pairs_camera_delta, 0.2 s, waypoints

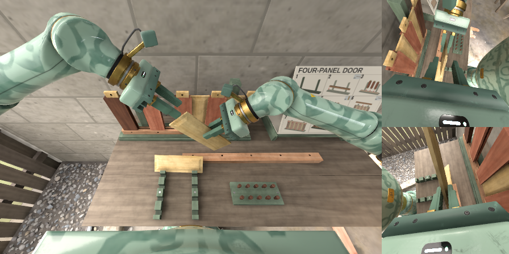R 53 19 425, -70 44 56, 0 -78 62, 13. L -39 -50 340, 70 44 56, -1 79 -62, 33. Base. Head 0 51. Camera 603, 0 -62 -78

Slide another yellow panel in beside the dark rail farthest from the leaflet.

R: position x=+0 y=+0 z=+0 rotation rx=+0.0 ry=-0.1 rz=+0.0 grip=-13 | L: position x=+16 y=+10 z=+12 rotation rx=+0.1 ry=+0.0 rz=-0.1 | base forward=+0 left=+0 turn_left=+0.0 | head pan=-0.2 tilt=-0.1
